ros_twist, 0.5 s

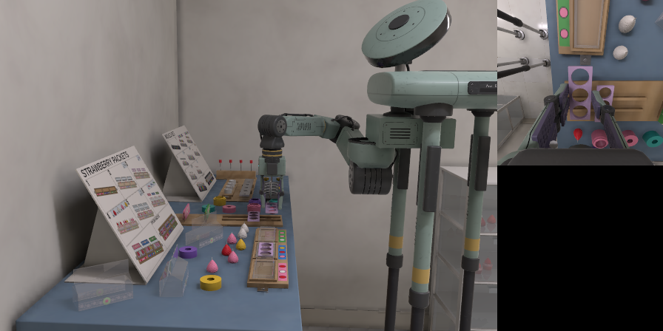R 513 -94 80, 0 -2 -100, 100 3 0, 38. Base. Camera 491 1388 447, 6 -98 -16, -100 -7 1

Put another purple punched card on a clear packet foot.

twist: {linear: {x: 0.015, y: 0.206, z: 0.016}, angular: {x: -0.05, y: 0.00, z: -0.05}}
gripper: {position: 0.032}
cmd_vel: {linear: {x: 0.000, y: 0.000}, angular: {z: 0.000}}
